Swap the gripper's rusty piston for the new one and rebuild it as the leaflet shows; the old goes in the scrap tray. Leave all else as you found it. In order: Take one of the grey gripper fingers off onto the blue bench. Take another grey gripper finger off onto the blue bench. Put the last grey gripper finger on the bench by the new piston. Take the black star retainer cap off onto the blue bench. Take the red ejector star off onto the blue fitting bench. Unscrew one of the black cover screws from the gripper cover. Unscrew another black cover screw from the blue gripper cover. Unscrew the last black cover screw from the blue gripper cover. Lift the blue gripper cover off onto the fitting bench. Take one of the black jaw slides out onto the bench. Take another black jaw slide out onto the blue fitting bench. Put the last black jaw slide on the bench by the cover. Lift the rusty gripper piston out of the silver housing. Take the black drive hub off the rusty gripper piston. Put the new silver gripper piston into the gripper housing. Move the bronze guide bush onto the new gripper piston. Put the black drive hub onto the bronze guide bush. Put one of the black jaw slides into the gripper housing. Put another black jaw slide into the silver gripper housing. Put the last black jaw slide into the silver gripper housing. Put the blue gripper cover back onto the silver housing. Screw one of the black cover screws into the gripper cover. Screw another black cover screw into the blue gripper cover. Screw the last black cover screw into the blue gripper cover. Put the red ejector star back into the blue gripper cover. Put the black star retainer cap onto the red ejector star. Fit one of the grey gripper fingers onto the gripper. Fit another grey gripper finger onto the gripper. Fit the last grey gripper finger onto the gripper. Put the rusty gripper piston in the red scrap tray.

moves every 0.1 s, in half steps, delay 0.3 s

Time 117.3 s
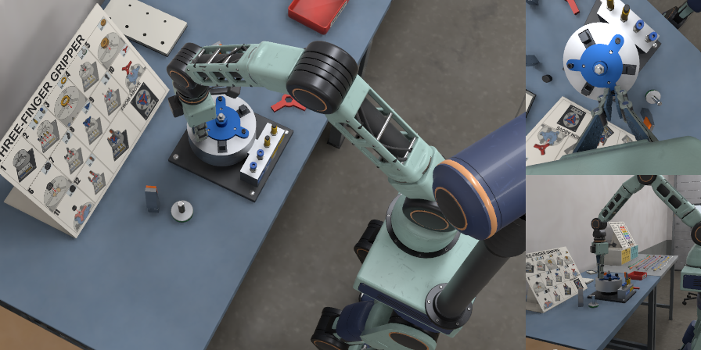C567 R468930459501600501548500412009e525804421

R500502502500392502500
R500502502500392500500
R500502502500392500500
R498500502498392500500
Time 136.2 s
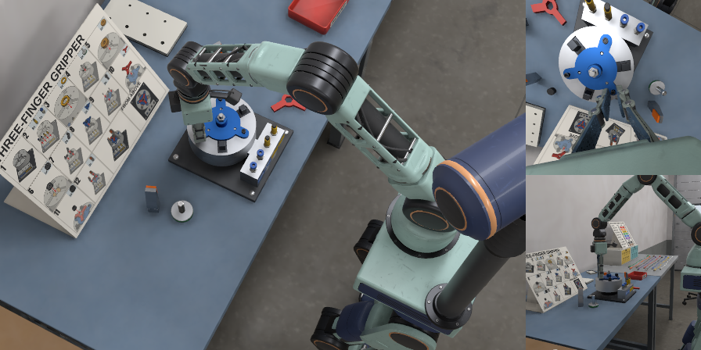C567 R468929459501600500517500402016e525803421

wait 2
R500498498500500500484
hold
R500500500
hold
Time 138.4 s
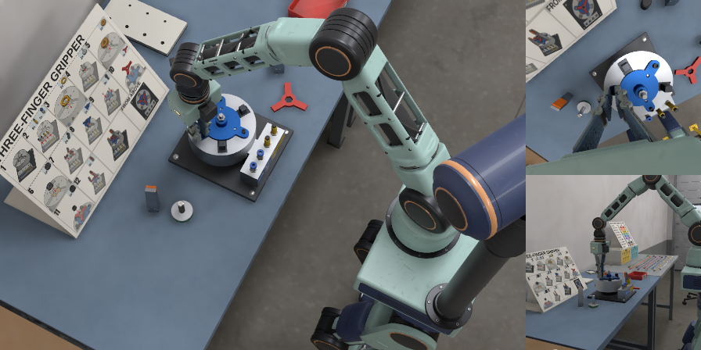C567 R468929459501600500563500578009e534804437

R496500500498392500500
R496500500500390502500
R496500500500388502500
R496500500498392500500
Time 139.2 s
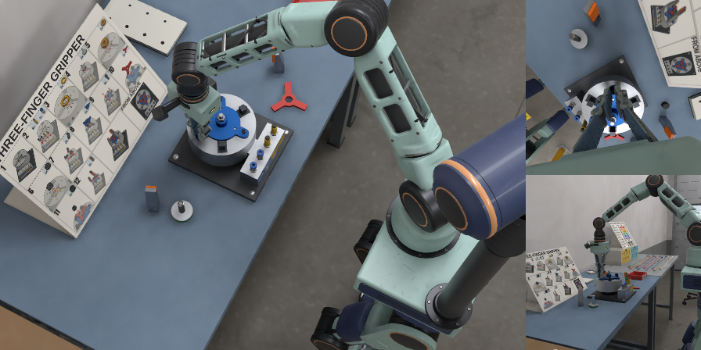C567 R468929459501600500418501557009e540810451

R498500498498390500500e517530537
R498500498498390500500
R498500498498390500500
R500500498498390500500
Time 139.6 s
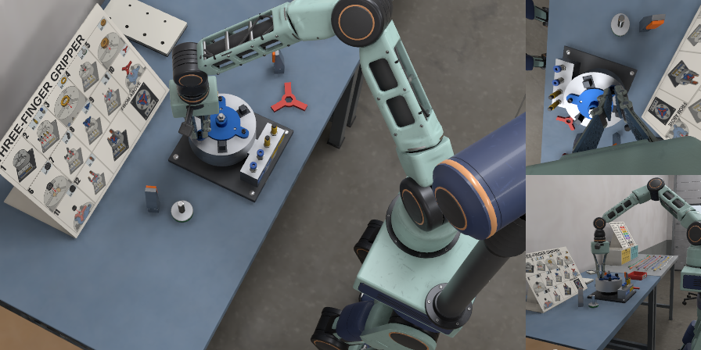C567 R468929459501600500402501478009e544814458

R500500500500396500500
R500498500500436500500
R500496500500478500500
hold
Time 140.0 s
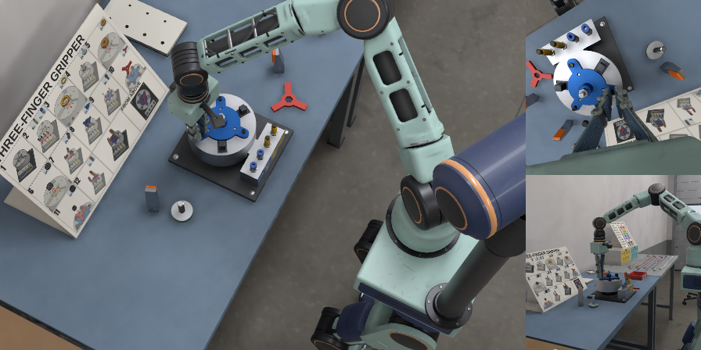C567 R468928458501600500449500414009e546820465

hold
hold
R500500500500500500515
R500500500500500500507
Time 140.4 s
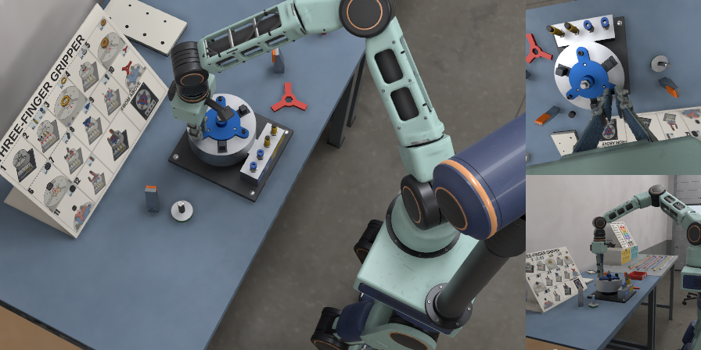C567 R468928459500600500467500406009e547822466

hold
hold
R500492500500502500500
R500480500500504500500
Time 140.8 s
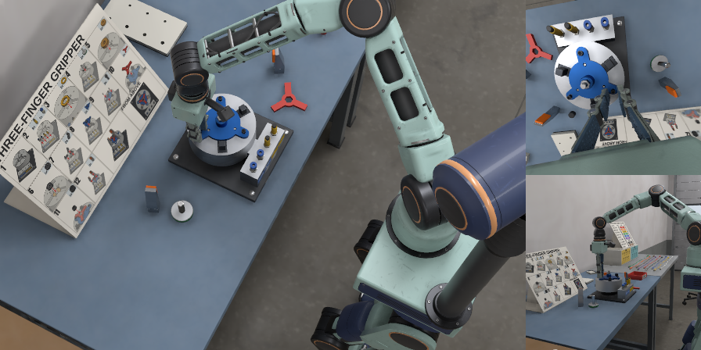C567 R468928459500600500467500406017e547822466

R500472500500512500524e510490497
R502476500498522500500
R502480500498530500500
R502480502500534500500
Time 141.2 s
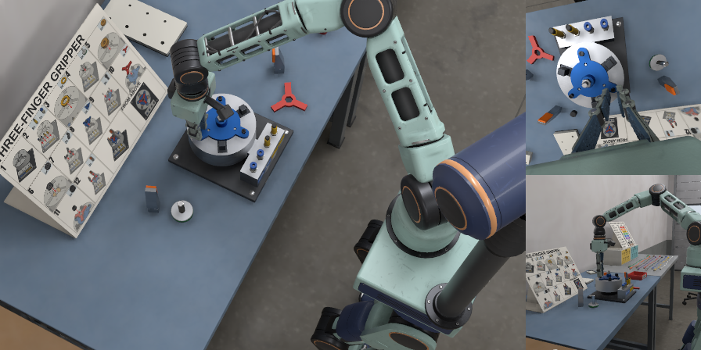C567 R468925459500600500464500407016e548821466

R504478504500536500500
R508480505500536500500
R513484509500536500500
R517488511500538498500
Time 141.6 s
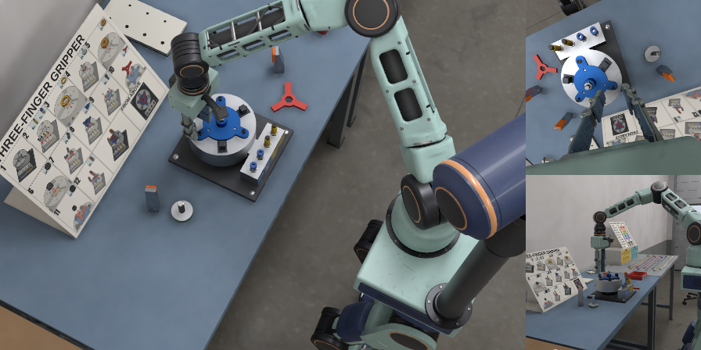C567 R468920459500600500444500417040e549818464

R519490511500538498500
R519494511500536500500
R519496511500536500500
R519498511500536500500
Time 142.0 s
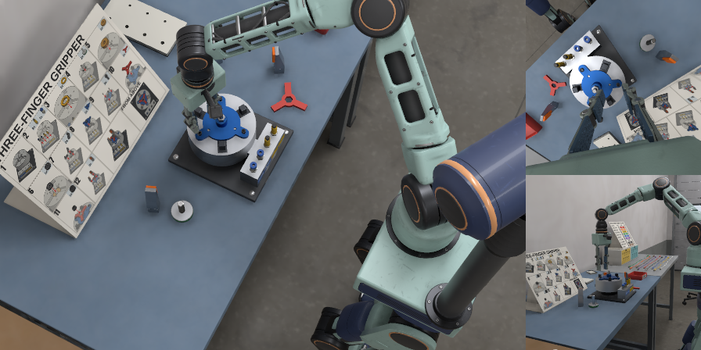C567 R471917461500600500423500436040e551813461

R517500513500536500500
R519502513500536500500
R519504511500536500500e510492497
R517506511500534500500
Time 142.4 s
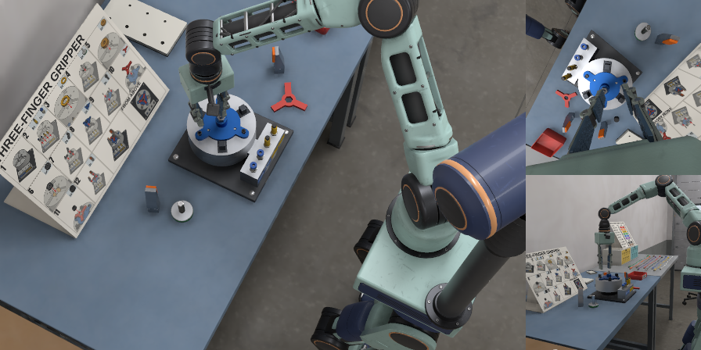C567 R475916463500600500409500459040e554809459

R513508509500530500500
R508510505500522498500
R504524502500512498500
R502544502500504500500
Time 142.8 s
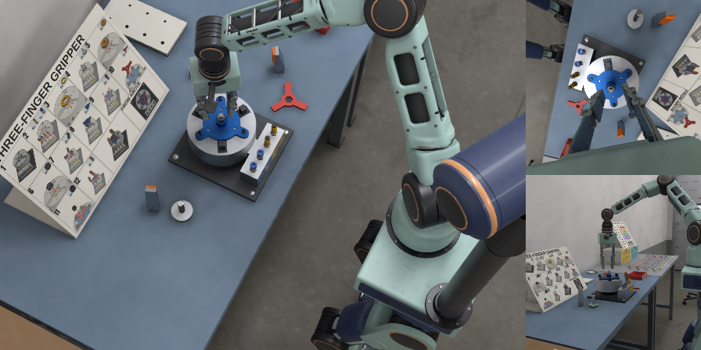C567 R479917466500600500401500485040e556807458

R500550500
R500540500
R500524498
R500510498
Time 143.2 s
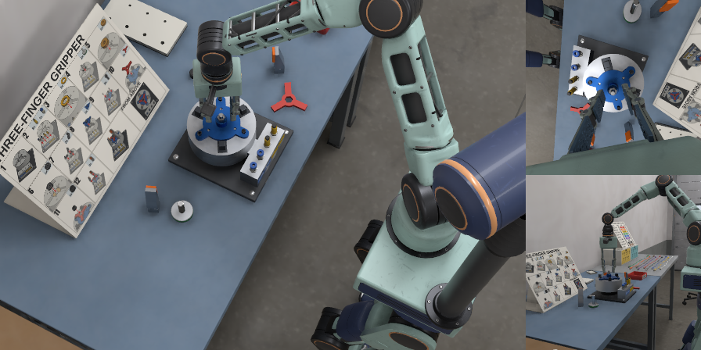C567 R480924466501600499400500493040e555809459

R500502500
hold
R500500500500500500460
hold
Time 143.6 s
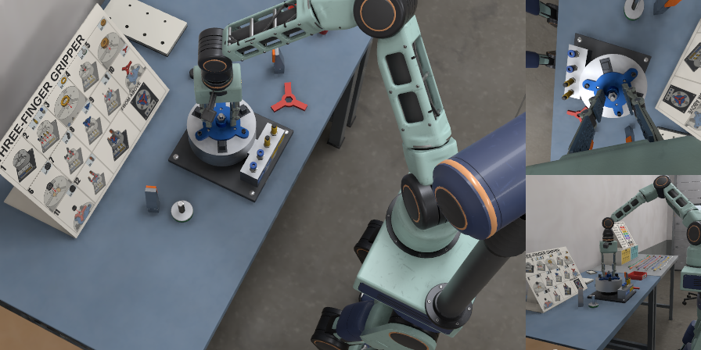C567 R480929466500600499400500493040e553811460

hold
hold
hold
hold
hold
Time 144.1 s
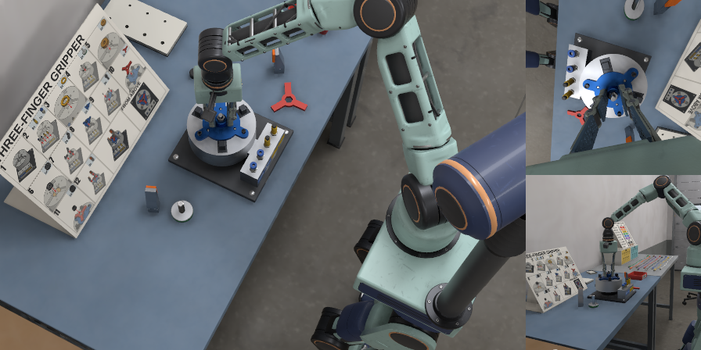C567 R480929466500600499400500493026e553811460

hold
R500480500
R500460498
R497450492500502500500
R495450482500506500500
R487464457500510500500
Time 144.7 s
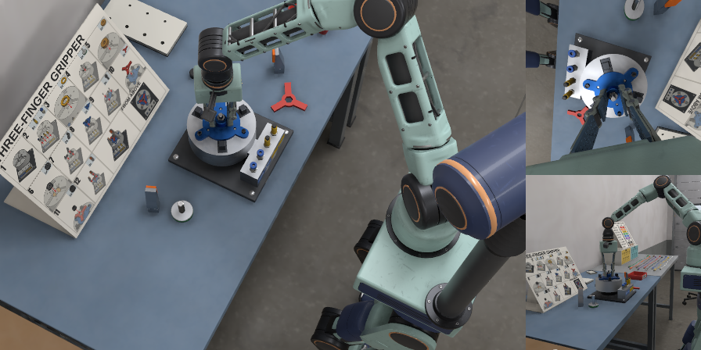C567 R480927466500600499400500493026e554810460

R479480429500514500500
R474498406500518500500e468488468
R471510400500520500500e460494469
R471518398500520500500e454498467
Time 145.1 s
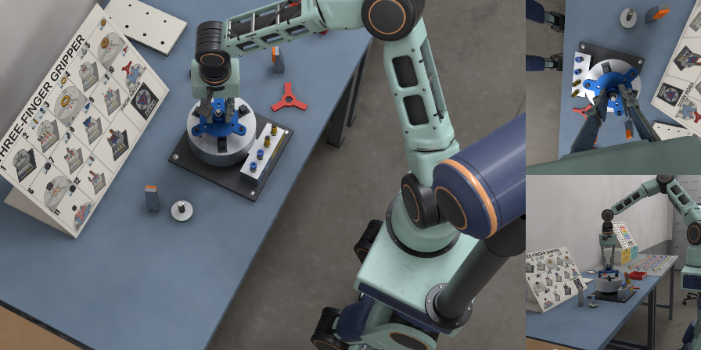C567 R478918462500600499400500497026e555805455

R471524398500518500500
R473530402500518500500
R473534402498520500500
R474540406498520500500
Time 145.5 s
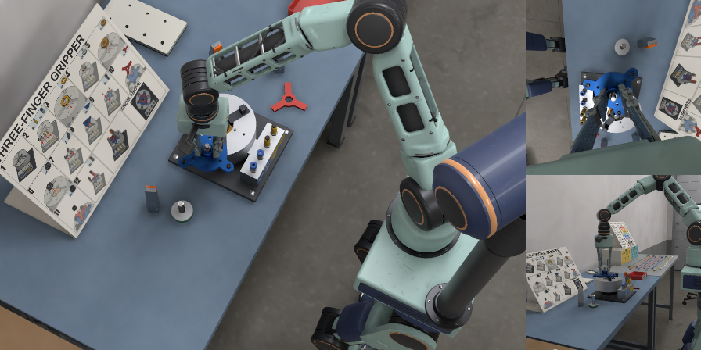C567 R472919440500600500401500511026e547803448

R474546408500520500500
R474554412500520502500
R476560417500518502500
R484570435498518502500
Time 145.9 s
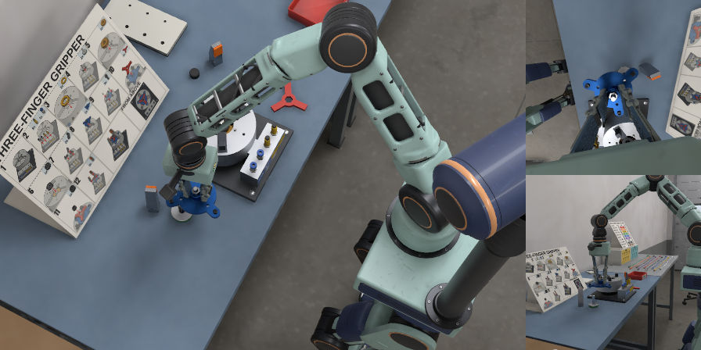C567 R467927419501600500403501525026e534805440

R489576457498516500500
R495568480500510500500e459540491
R498556494500506502500
R500536500
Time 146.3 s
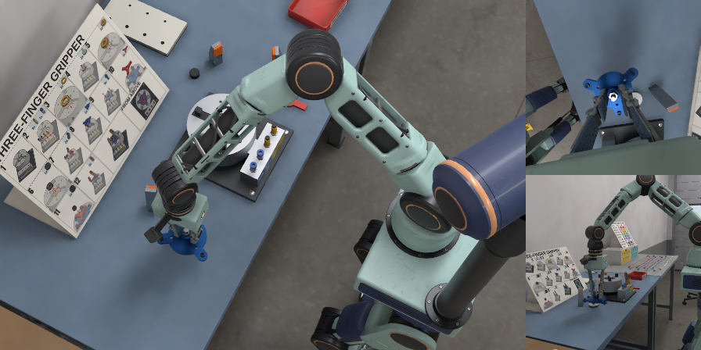C567 R462941402501600500408501539026e521812431

R502520500
hold
hold
hold
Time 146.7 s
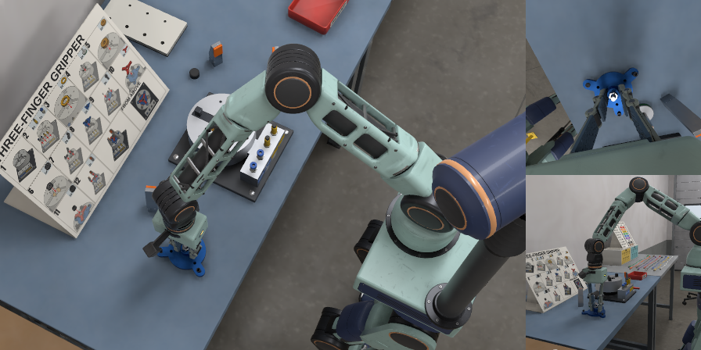C567 R462953399501600500410501544026e514819429

hold
R502502500500500500514
hold
R500502500
hold
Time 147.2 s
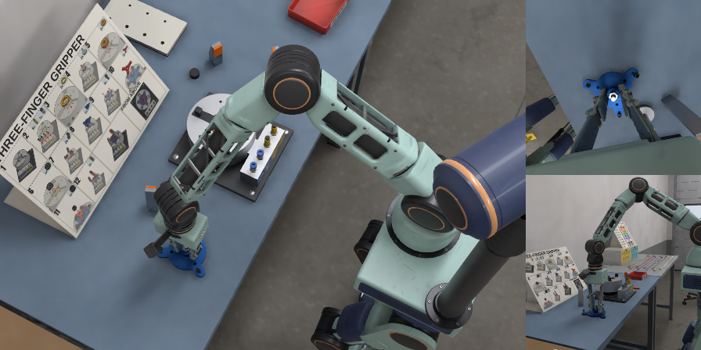C567 R462954399500600500410500544026e514819429

R500498500
R500482500
R500462500
R500444502500502500500
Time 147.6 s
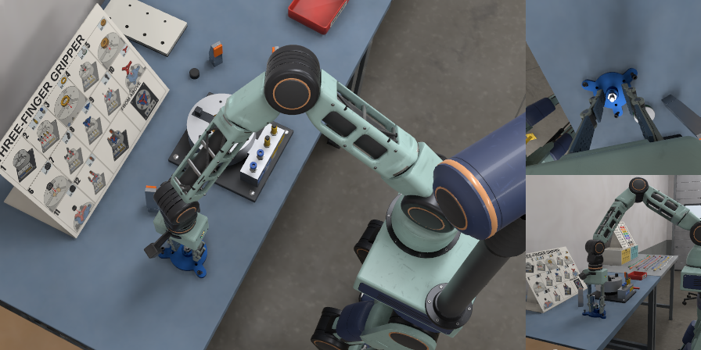C567 R462954399500600500410500544040e514819429

R502436506
R509432521500508498500
R517434543500514498488
R526442564500516500500
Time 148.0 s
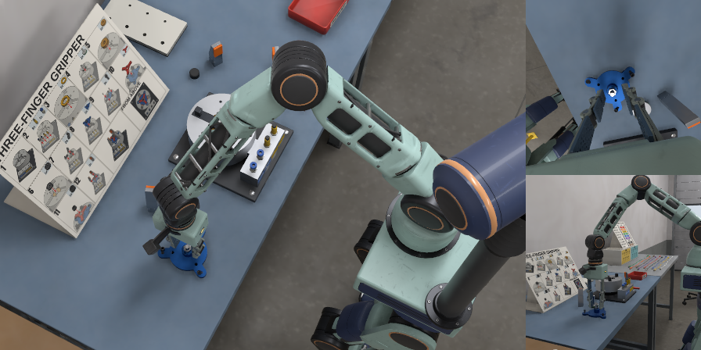C567 R462947400500600500410500545040e517815429

R534452580500516500500
R536460590500518498500
R536468594500518498500e558478532
R538476592500518498500
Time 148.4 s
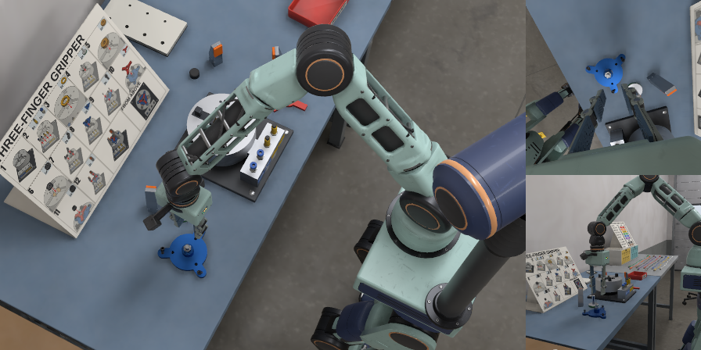C567 R465933408500600500415500552034e528806432

R540478593500518498500
R538482594500518500500
R539486596500518500500
R541490597500518500500
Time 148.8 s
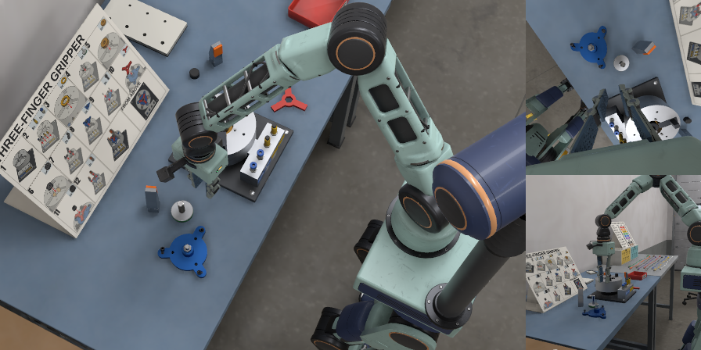C567 R473925428500600500422500563028e541800438

R539492596500518498500
R539496596502518498500
R538502594502518500500e530508528
R536508584500516500500
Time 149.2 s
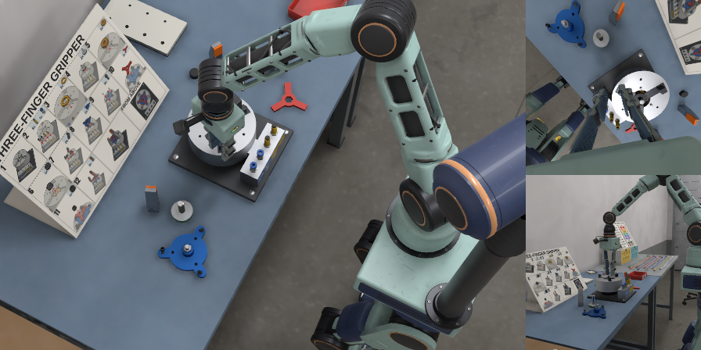C567 R481922448500600499432500573028e551798442

R529514568500512500500
R517526543502508500500
R507536520502506500500
R502536504
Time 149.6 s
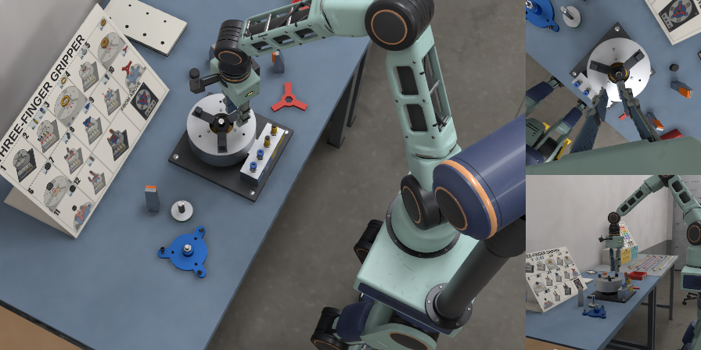C567 R489922468500600499442501581028e557799449

R500530500
R500516500
hold
hold
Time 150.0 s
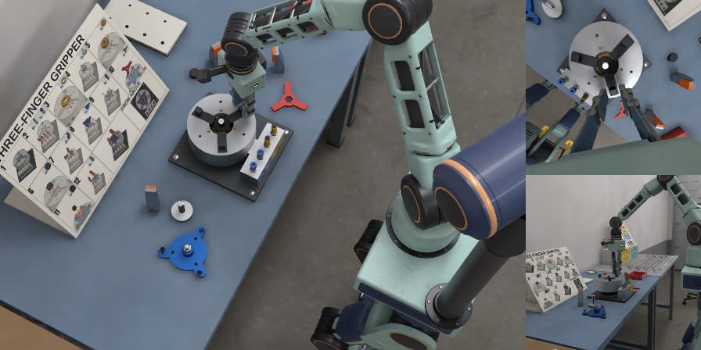C567 R492929474500600499445501584028e556803453

R500500500500500500472
hold
hold
hold
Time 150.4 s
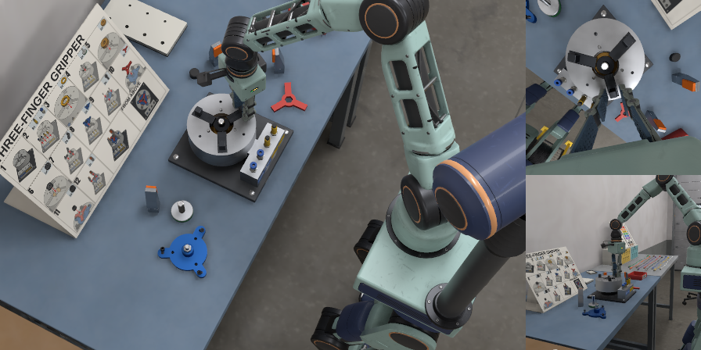C567 R492931474500600500445500584028e555803453

hold
hold
hold
hold
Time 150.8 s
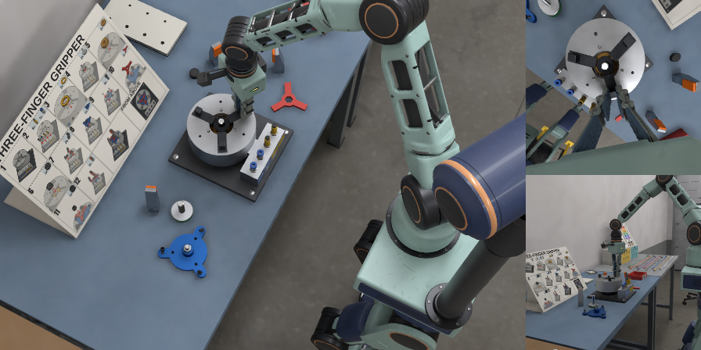C567 R492931474500600499445501584014e555804453

R500480500
R500462500
R500450506500504500500
R503452514500508500500
R507468538500512500500
R510492561500516500500
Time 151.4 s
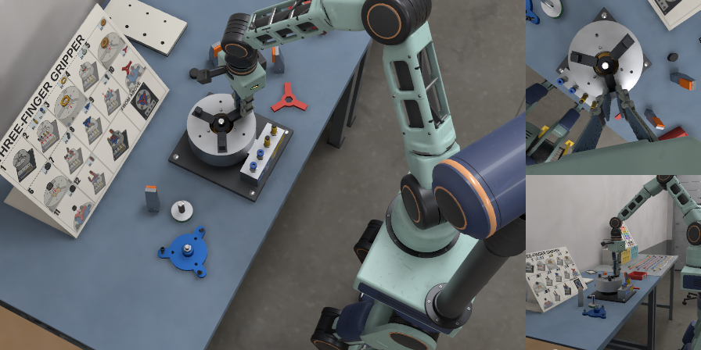C567 R492927474500600500445500584014e557802452

R514516583500522500500
R516532593500526500500
R516544593500526500500
R516552591502526500500e493552551
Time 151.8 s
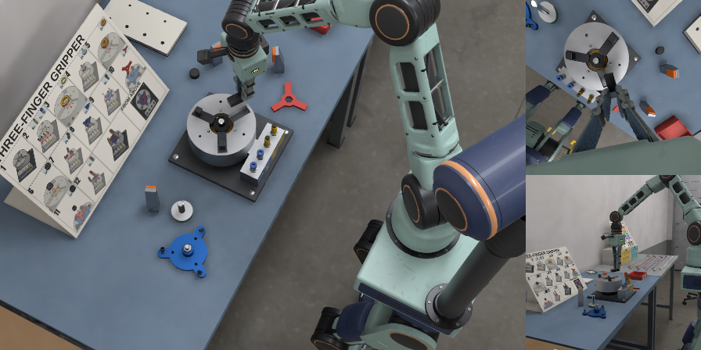C567 R493920482500600500453500588014e559801452

R514558585502528500500
R513564579502528502500
R510570563502524502500
R507572548502522500500
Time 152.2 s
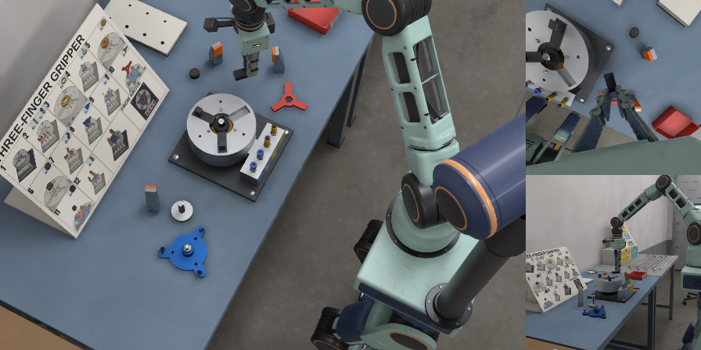C567 R496929501501600499471502596014e557811462

R502562526502516500500
R501550510502510500500
R500532500
R500520498502502502500
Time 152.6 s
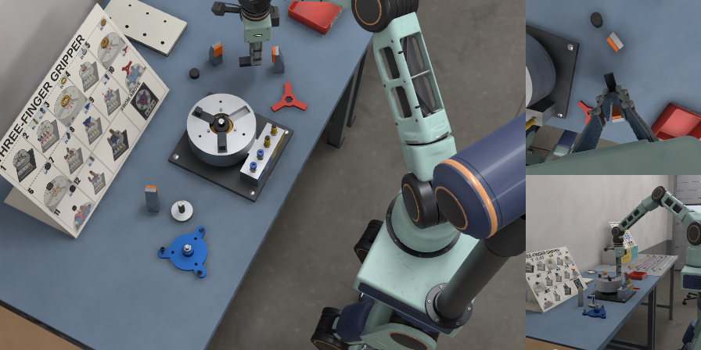C567 R499944516501600498489502599014e554824471

hold
R500504500500500500500
hold
hold
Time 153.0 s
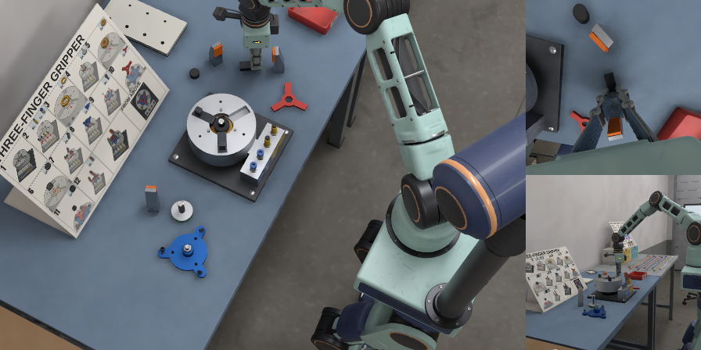C567 R499952517501600500494500600014e552828473

R500502500
R500502500500500500515
hold
hold
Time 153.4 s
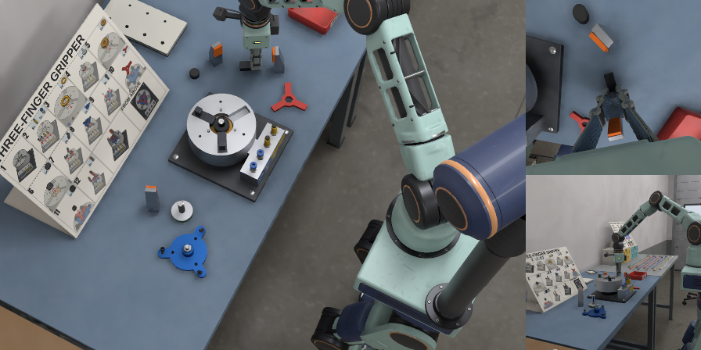C567 R499952517501600500494500600013e552828473

hold
R500496498
R500480500
R498462498
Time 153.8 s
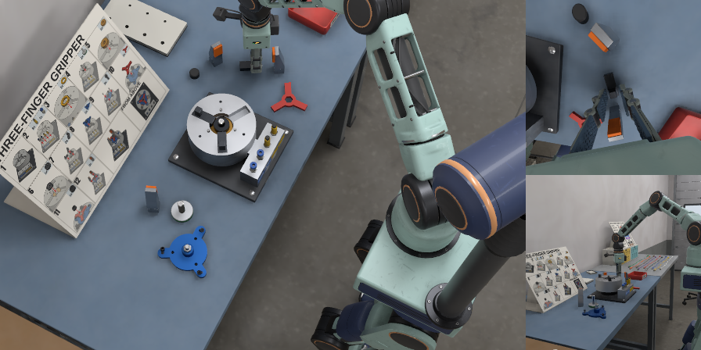C567 R499953517501600500494500600029e552828473

R493450490500504500500
R485448479500510500500
R469444458500518500500
R456442441500522500500
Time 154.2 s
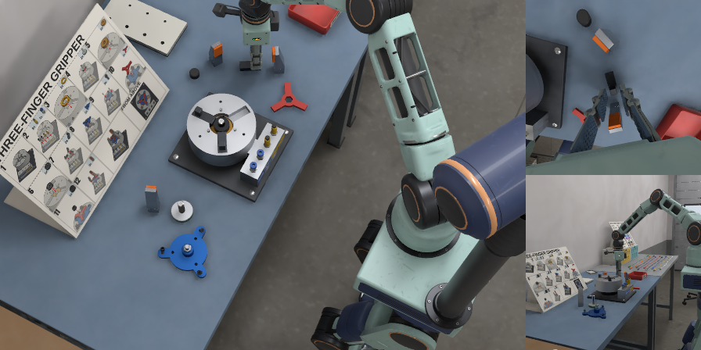C567 R499947517500600500495500600029e553826471

R447444427500524498500e479460457
R445448424498526498500
R443452422498526500500
R440458420500526500500
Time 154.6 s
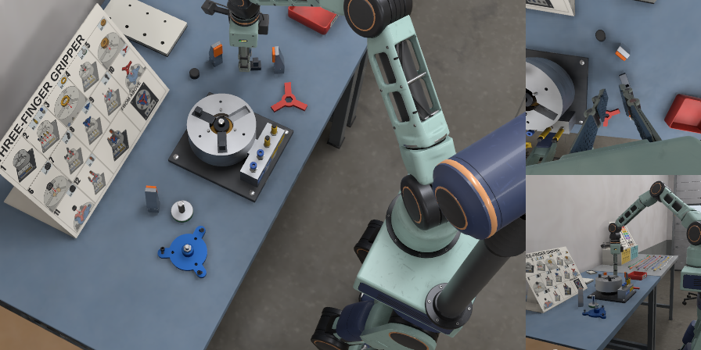C567 R491935507500600501508499600029e551817464

R438462418500526500500
R440470418498524500500
R445484424498522500500
R454500437500520500500
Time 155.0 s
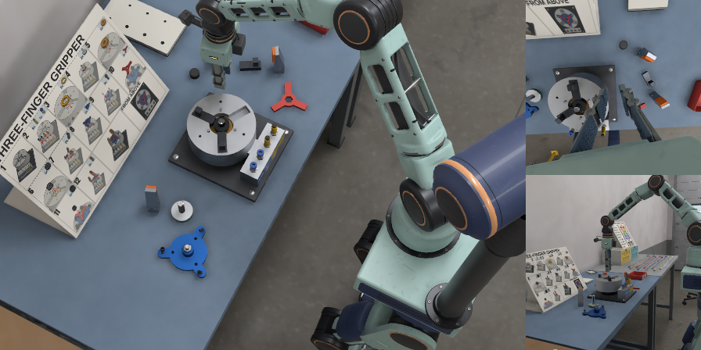C567 R479925489501600501528499596029e545809454

R469522460500514500500
R487540481498508500500
R496544494
R498534498
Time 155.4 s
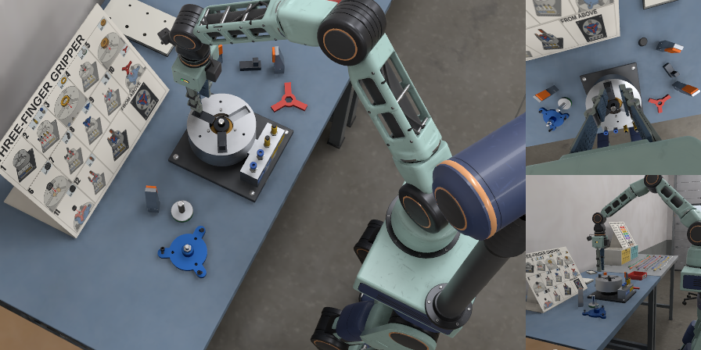C567 R468923474501600501543499590029e538807446

R500518500
hold
hold
R500498500500500500471
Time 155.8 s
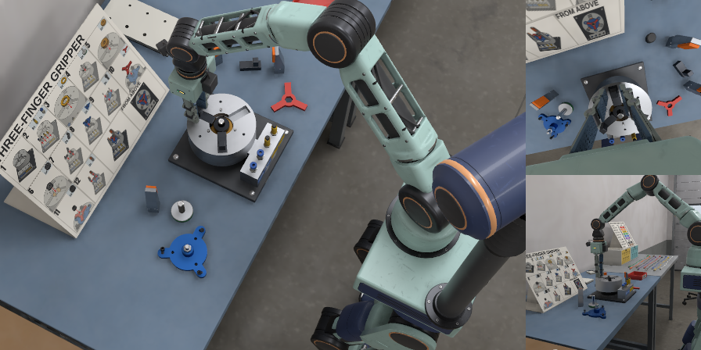C567 R467931473501600500545500589029e534810446

hold
hold
hold
hold
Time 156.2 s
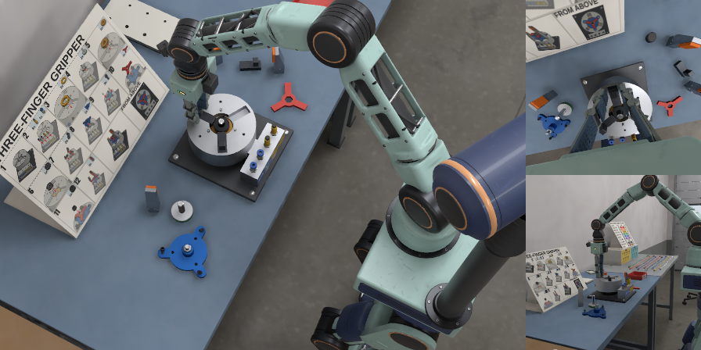C567 R467931473501600500545500589026e534811447

hold
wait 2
R500484500
R500466500
R498454498500502500500
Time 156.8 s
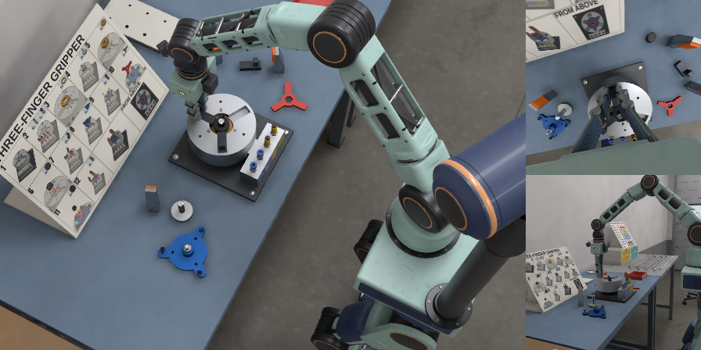C567 R467931473501600500545500589014e534811447

R491454493500506500500
R474470474500512500500
R455486457500518500500
R440506442500522500500e460516479
